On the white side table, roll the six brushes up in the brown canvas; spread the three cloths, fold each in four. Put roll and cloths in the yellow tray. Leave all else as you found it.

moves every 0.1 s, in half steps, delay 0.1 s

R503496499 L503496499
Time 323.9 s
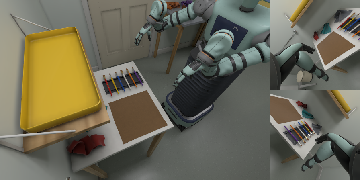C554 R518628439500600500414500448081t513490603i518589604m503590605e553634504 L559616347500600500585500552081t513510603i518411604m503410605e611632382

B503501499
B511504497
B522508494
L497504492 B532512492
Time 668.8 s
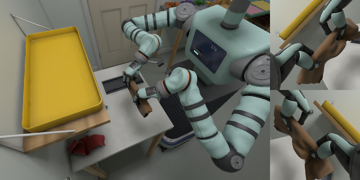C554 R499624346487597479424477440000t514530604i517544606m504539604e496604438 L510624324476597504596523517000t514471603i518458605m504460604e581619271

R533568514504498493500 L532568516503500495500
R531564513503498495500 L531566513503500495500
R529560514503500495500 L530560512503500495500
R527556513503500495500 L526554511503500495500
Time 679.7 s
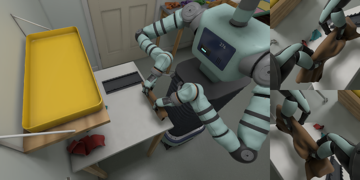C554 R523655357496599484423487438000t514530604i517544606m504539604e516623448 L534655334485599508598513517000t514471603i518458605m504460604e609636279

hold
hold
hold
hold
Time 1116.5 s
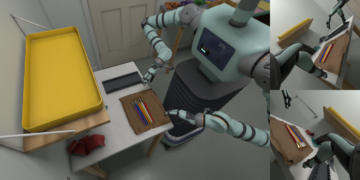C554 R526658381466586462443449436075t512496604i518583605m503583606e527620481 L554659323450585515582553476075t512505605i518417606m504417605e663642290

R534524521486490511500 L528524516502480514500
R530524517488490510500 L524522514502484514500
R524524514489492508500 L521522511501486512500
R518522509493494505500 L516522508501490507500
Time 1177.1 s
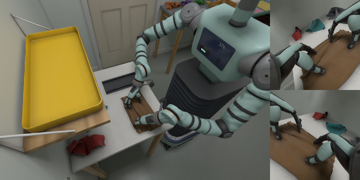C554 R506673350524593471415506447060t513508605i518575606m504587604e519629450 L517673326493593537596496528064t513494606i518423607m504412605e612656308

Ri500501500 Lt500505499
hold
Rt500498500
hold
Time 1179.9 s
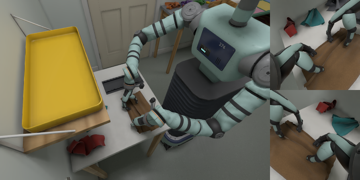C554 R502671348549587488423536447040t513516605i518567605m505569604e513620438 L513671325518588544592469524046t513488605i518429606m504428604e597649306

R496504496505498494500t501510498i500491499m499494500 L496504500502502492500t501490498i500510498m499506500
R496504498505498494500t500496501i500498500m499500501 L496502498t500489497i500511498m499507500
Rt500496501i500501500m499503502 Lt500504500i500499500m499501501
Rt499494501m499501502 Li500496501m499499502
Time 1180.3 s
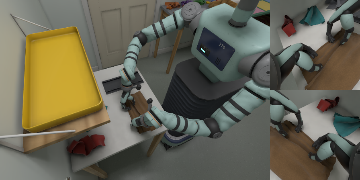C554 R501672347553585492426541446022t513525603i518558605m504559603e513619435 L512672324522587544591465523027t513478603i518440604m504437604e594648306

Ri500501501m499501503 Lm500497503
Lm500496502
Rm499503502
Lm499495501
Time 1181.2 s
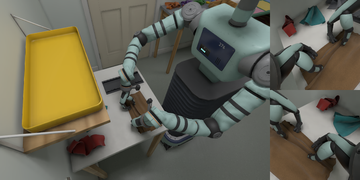C554 R500672346553584492426542448019t513522605i518554606m504552605e513619435 L512672324521587544591466524029t513482604i518439605m504441604e594648306

R498500499500504500500t500503500i500500499m500502501 L499500502498494504500t500502500i500499500m500498501
R498502499500506500500 L500502500498496504500t500501500i501500500
R496502498500506500500t500502500i500501500m500504501 L500502500500496504500i500499500m500496501
R496502498500504500500 L498502499500494504500
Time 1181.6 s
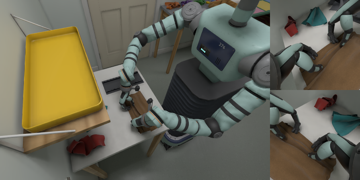C554 R499672346553584489423541451015t513524605i518553605m504550604e513620435 L511672324516588544591469528028t513482604i518439605m504443604e596649306

R496502498500506500500m499506502 L497502501498494504500m499494502
R496502498500506500500t500501500m499505502 L497502501498496504500i500501500m499495502
R498502499497504505500i500499500 L500502500499496506500
R502502501494502513500 L502504501498498508500
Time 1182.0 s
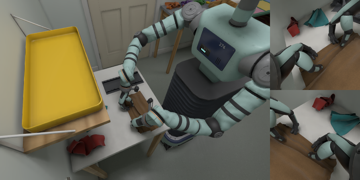C554 R498673345552585487421541453014t513526605i518554605m503550604e513620434 L510672324511589544591473532028t513482604i518440605m504443604e597650307

R504502502490500515500m500506503 L502504501496500512500m500494502
R504504502490500515500m500507503 L502504501496500512500m500493502
R504504502489500517500 L504504502495500511500m499492503
R504504502489500517500m500508504 L504504502495500511500m499492503
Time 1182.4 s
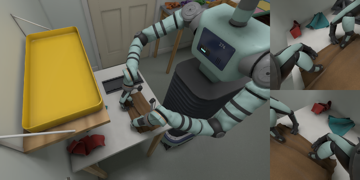C554 R498673345541589481417528451013t513526605i517553605m504550604e514622438 L510673324503591541593482533028t513482604i518440605m504443604e600651307

R504504502489500517500m499509504 L502504501496500512500m499491503
R504504502489500517500 L503506499496500512500
R504506502490500515500m499509504e508514515 L503506499496500512500m499491503
R504508502492502516500t500499500i500501501m499511504 L502506501496500512500t500501501i500498500m499489503
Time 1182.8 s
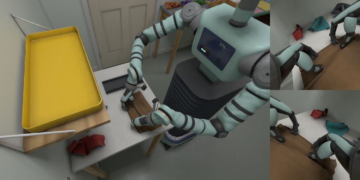C554 R499673345529592473415513450013t513526605i517553605m503551604e516625442 L510673324495592538594492533029t513482604i518440605m503441605e604653308

R504506502494500513500m499512504 L502506501498500508500
R504506502i500501500 L502506501t500501500m500489502
Rt500497500i500502499m500514503 L502506501t500501500i500498500m500488502
R502508501t500499500i500500499m500512504 L502506501i500499500
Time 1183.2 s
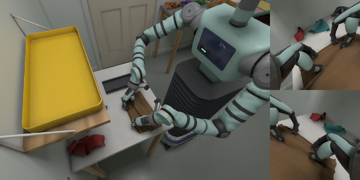C554 R499673346523593470414504449016t513525605i518554606m503553605e517627445 L511673324490593536594497534032t513483605i518438605m503439605e607654308

R504508502500500500500t500497500i500503500m500515503 L504506500t500503500i500498500m499487502
R504506502t500499500i500501501 L504506500500502500500t500501500i500499500m499489502
R504506502t500496500i500504501m499517503 L502506501t500503500i500497500m499487502
R504508502500500500500t500499500i500501500m499514503 L502506501t500501500i500499500m499489502
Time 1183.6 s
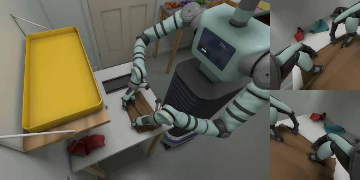C554 R500673346522593470414504449021t513523605i518556606m504557605e517627445 L512673324489593536594498533037t513485605i518436605m504435605e608655308

Rt500496500i500504500m499517503 L502506501t500504500i500497500m499487502
R502508501t500499500i500501500m499513503 L502506501t500502500i500499500m499489502
R504508502t500496500i500504500m499517502 L503506499t500504500i500497500m499487501
R504508502t500499500i500501500m499514503 L503506499501502498500t500501500i500499500m499489502
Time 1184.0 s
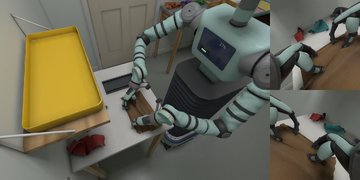C554 R500673347521593469414503449027t513520605i518559606m504561605e518628446 L512673324489593536594498533042t513487605i518434605m504431605e609655308

R502508501500500500500t500496500i500504500m499517502 L502506501t500503500i500497500m498488501
R502508501t500498500i500501500m498513503 L502506501t500502500
R504508502t500495500i500504500m498516502 L502506501t500504500i500496500m498489501
Rt500498500i500501500m498513502 L503506499t500502500i500498500m498491501
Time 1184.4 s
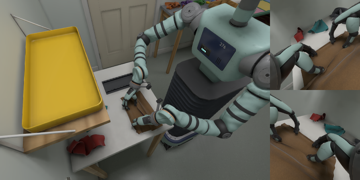C554 R501673347520593469414502449034t513517605i518562606m504566605e518628447 L513673325489593536595499532048t513490605i518431605m504427605e609655308

R502508501t500496500i500504500m498515501 L504506500501502498500t500503500i500497500m498490501
R502508501501500498500t500498500i500501500m499512502 Lm498492501
R502508501t500495500i500504500m499514501 L502508501t500504500i500497500m498491500
R504508502i500501500m499511502 L502508501501500498500t500503500m498492500
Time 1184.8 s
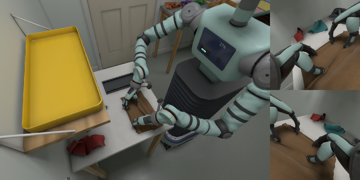C554 R502673347520593469414502449040t513514605i518565606m503570605e518629447 L514673325489593536595499531054t512492605i518428605m503424605e610655307

R504508502500500500500t500493500i500504500m499512501 L503506499t500504500i500497500m499491500
R502508501t500495500i500502500m499510502 L503506499m499493501
R502508501t500493500i500504500m499511501 L503506499t500503500i500497500m498492501
R504508502t500497500 L502506501501502498500m498493501
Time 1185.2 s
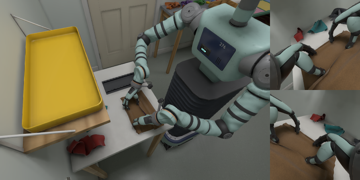C554 R502673348519593468414500449049t513509605i518568606m504573605e519629448 L514673325489593536595500531060t512496605i518425605m504421605e611656308

Rt500499500m498509501 L502506501m498495501
Rt500502500i500499500m499504501
Rt500507500i500495499m500499500 Lm499494500
Rt500511499i500493499m500496500 Lt500496500i500503500m500499500
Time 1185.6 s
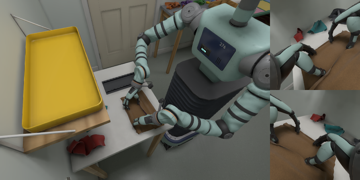C554 R503673348519593468414500449052t513507605i518569606m504575605e519629448 L515673325489593536595500530063t512497605i518424605m503420605e612656307

Rt500511499i500493499m500495500 Lt500492500i499506500m500502500
Rt500497500i500504500 Lt500501500i500499500m500504500
Rt500494500i500505500m499495501 Li500497500
Rt500491500i500508500m499497501 Lt500506500m499503501
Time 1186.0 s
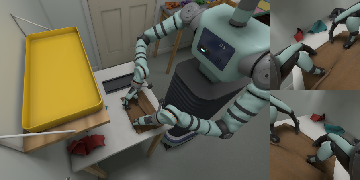C554 R502673348519593468414500449042t513514604i518566605m504573604e519629448 L514673325489593536595500530058t512494605i518426605m504421604e612656307

R505506503t500497500i500502500m499495501 L504504502i500498500
R507506504t500496500i500504500m499498501 Lt500502500i500498500
Rt500498500i500501500m498496501 L505504503t500502500i500498500m499502502
R505508503t500496500i500503500m498499501
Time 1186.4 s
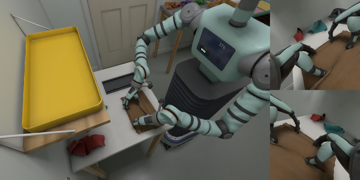C554 R503673348519593468414500449051t513508604i518571605m504573605e519629448 L515673325489593536595500530065t512498605i518423605m504420605e612656307

R507508504t500499500i500501500m498497501 L504506502t500502500i500498500
Rt500496500i500503500m498500501 L504506502
R505508503t500498500i500501500m498497501 Lt500502500i500498500m498503501
R505508503t500496500i500503500m498499501 L504506502
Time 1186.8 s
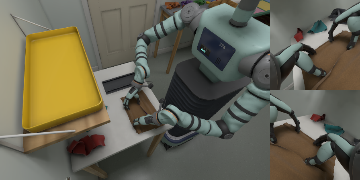C554 R503673348519593468414500449056t513506604i518573605m504576605e519630449 L515673325488593536595500530068t512500605i518421605m504419606e612656307

R505508503499500497500t500499500i500501500m498497501 L505508503t500502500m498503501
R507508504t500497500i500503500m498500501 Li500499500m498503500
Rt500499500i500501500m498498501 Lt500502500i500498500
R506508501t500496500i500503500m498500501 L504506502
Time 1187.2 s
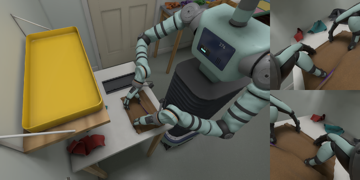C554 R504673349518592467414499449061t513504604i518575605m504578605e520630450 L516673325488593536595500530072t512502605i518419605m504417605e613656308

R506508501t500498500i500501500m498497501 L504506502t500502500m498503501
R505508503t500496500i500503500m498500502 L504506502
R505508503t500499500i500501500m498498502 L505506503i500499500
R505508503t500497500i500503500m498500501
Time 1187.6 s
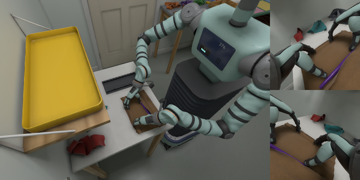C554 R504673349518593467414499449065t513501604i518578605m503580605e520630450 L516673325488593536595500530075t512504605i518418605m504415605e613656308

R505510503t500499500i500501500m498499501 L504506502t501502500i500498500m498504501
R505510503t500497500i500503500m498500501 L504506502
Rt500497500m498500501 L504506502501500498500
Lm498506502
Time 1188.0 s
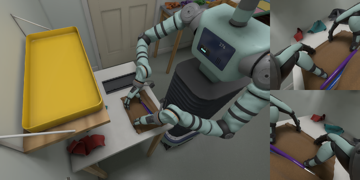C554 R505673349518593467414499449070t513499604i518580605m503582606e520631450 L516673326488593536595501530079t513506605i518415605m503414605e613656308

R504510500
Lm499507501
hold
hold
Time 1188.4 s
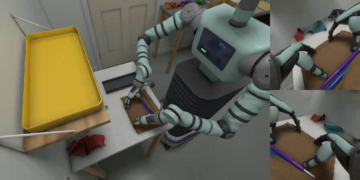C554 R505673349518593467414498449072t513497604i518581605m504582605e520631450 L517673326487593535595501530079t513506605i518415605m503414605e614656308

R503504499t500501500i500498500m499500500 L502502501t500499500i500501500m500505500
R503500499i500499500m499498500 L502498501503500495500t500496501i499503501m500502501
R501494498503498495500m499497500 L500490500t500492501i499506501m500503500
R501486498 L498484499502502496500t500489502i500508501m500504501
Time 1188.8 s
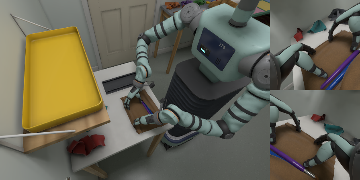C554 R505673349519593467414500449071t513498604i518580605m503582605e520631450 L516673326489593536595500530076t513504605i518417606m504415605e613656308

R502482501502498496500m500498500 L500482500t500491501i500506501m500503500
R502480501m501500500 L502482501t500506499i500495499m500499500e489496504
R500484500 L501484503e488498505
R502490501500498500500t500498500i500503500m501503500 L501488503499500497500t500510498i500493499m500497500e490498502
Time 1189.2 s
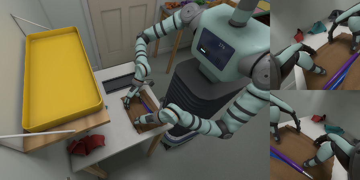C554 R505670349521593469415502448069t513498604i518580605m503580605e519628450 L516670325490592537596498530068t513499606i518420606m503418606e612656307

R504494500t500495500i500505500m500506500 L504494502
R510496503502500501500i500505500 L509496504
R517496506 L516496508499500502500
R522494509500502500500 L523496512
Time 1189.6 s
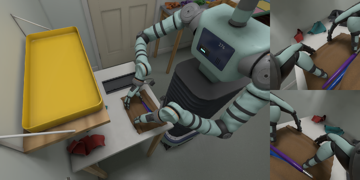C554 R506669349521593469415502448080t513493604i518586605m503585605e518628450 L517669326491593536595497530078t513506604i518415606m503415606e611656308

R528496512501502503500 L530496512497498501500
R531498513501502503500 L531496513
R534496512501502503500e505506507 L534496517497498501500
R536496513501502503500 L536496518
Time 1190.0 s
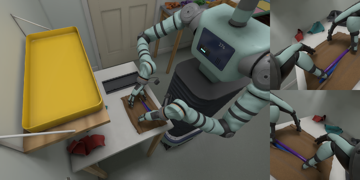C554 R512668352519593469414501449080t513493604i518586605m503586605e520630452 L523668329490593535595499531078t513506604i518415606m503415606e616658310

R534496512501502503500 L534498517498498499500
R533498514502502501500 L532498516497498501500
R531498513502502501500 L530498515
R526496511501502503500 L528498512498500499500
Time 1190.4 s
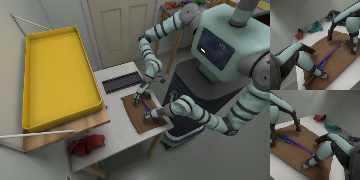C554 R519668355517594470413500451080t513493604i518586605m503586605e522632454 L530668332488594533595501532078t513506604i518415606m503415606e623659313

R521498508503502504500 L522498509496500498500
R515498505t500501500i500498500 L514498507t500499500m500501500
R510500503502500501500i500499500m500499500 L509500504497500501500t500496501i500499500
R506504501502500501500 L505502503497500501500t500492502i500502501m500502500
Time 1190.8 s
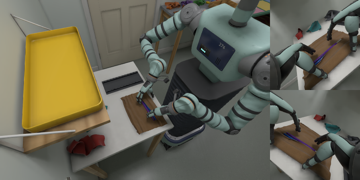C554 R523668356515594471412499452079t513494604i518585605m503586605e524634454 L534668334489594531595501532078t513506604i518415606m503416606e626660314

R504506500504500502500 L505506503496500500500t500499500i500501500m500499500
R505510503503500504500 L505510503t500497500m500501500
R505512503503500504500 L504512502496500498500t500495501i500502501m500502500
R504512500 L504514502496500498500t500503499i500500499m500500499
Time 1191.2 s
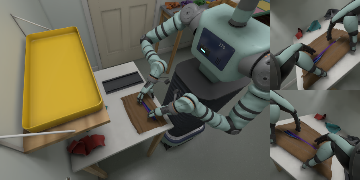C554 R523671357513595473413498452078t513494604i518585605m503585605e525635454 L535670335489595528595502532072t513501605i517416606m503416606e628660315

R504512500502500501500 L503512504m500499500
R504512502504500502500 L504510502497500501500i500499499
R502508501 L504508502
R502504501 L502504501498500499500
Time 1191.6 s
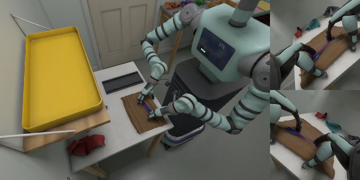C554 R524673357512596475413498452078t513494604i518585605m504585605e526637453 L536673335489596526595502532075t513504604i518417605m503416605e629660315

hold
Lm500501500
hold
Rm499499501 Lm499501500
Rm499499501
hold
Rt500501500i500499500 Lt500499500i500501500
Ri500498500m499497500 Lm499503500
R501502498501500498500t500503500i500497500m499496500 L500500500t500498500i500503500m500504500
Rt500504501i500497501m500498501 L498500499500498500500t500495501i500503501m500503501
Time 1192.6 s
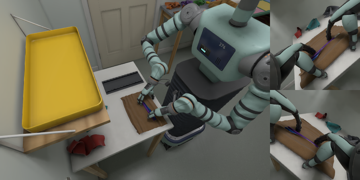C554 R524674357511596474413497452077t513495604i518584605m504585605e526637453 L536674335489596525595502532075t513504604i517417605m504416605e629660315

Rt500506501i500496501m500497501 Lt500493501i500504501m500503501
R502500501500500500500t500507501i500496501m500496501 Lt500493501i500504501m499503501
R501502498e496494498 L500500500502500501500
L497500501i500502500
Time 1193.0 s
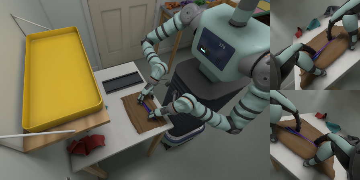C554 R524674357511596474413497452070t513499605i518579606m504584605e526637453 L535674335488596525594503533066t513498605i517422606m504418605e629661315

L498500499500500500500
R500502500500502500500i500499500 Lt500498500
R498502499 L500500500t499497500i500501500m500502500
L498500499499498502500
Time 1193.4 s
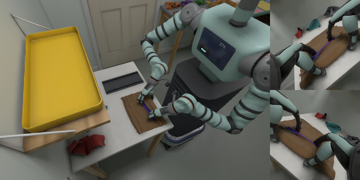C554 R524674356510596474412497452067t513500605i518578606m504582605e526636452 L535674335488596525594503533063t513497605i517424606m503419605e629660315

Rt500504500
R501500498 L497500501500500500500i500501500m500502500
R499500497i500499500
R498500499501500498500t500503500m500498500 L498500499501500498500t500496500i500501500
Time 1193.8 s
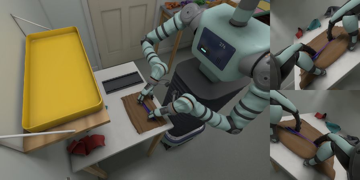C554 R523674356510596474412497452065t513502605i518577606m504581605e526636452 L534674335487596525594504534062t513497605i517424606m503421605e629660315

Rt500504500i500498500 Li500501500
R500500500501500498500i500497500m500498500 L500500500i500502500m500501500
R500500500502498496500 L500500500t500497500m500501500
Rt500503500i500497500m499498500 L498500499501502498500t500497500i500503500
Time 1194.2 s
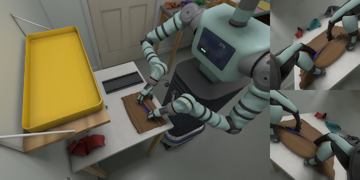C554 R523674356511596475412497452061t513504605i518577606m504579605e525636452 L534674334488596525594503534059t513495605i517424606m504423605e628660315

R500500500i500497500 Lm500501500
R500500500501500498500t500503500i500497500m499497501 L500498500501500498500t500497500i500502500m500501501
R500500500502500496500t500503500i500497500 L500498500501500498500t500497500i500502500m500502501
R500500500t500503500m500497501 L498498499
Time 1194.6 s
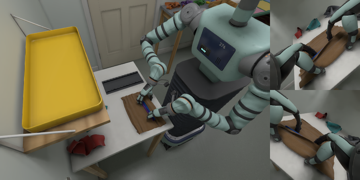C554 R522673356512596475413499452058t513506605i518574606m504578605e525635452 L534673334489596525594502533054t513492605i517427606m504424605e627660315

R500500500t500503500i500498500 L498500499501500498500t500497500i500502500m500502500
R500500500502500496500i500498500m500496500 Li500503500m500503500
R498500499t500503500i500498500 L500498500501502498500t499497499
Ri500497500m499496500 L498498499502502496500t499497499i500503499m500503500
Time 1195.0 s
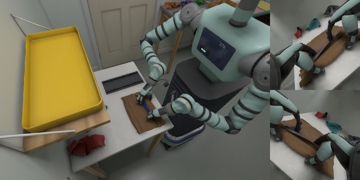C554 R522673356513596476413500452053t513508605i518572606m504577605e524635451 L533673334490596526594501533050t513490605i517429606m504426605e627660315

R500500500502500496500 Lt500496499i500503499m500503500
Rt500503499m500497500 Lt500496499i500504499m500504500
Rm500497500 Lt500495500i500504500m499505500
Rt500504499i500496499m500496500 Lt500497500
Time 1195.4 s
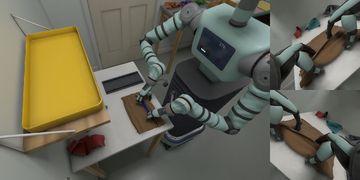C554 R522673355515596477413502451050t513510605i518571606m504574605e524635451 L533673334491596526595500532044t513487604i517432605m504428605e626660314

Rm500495500 Li500502500
Rt499502500 Lm500503500
Rm499496500 Lt499500500
Rt499500500
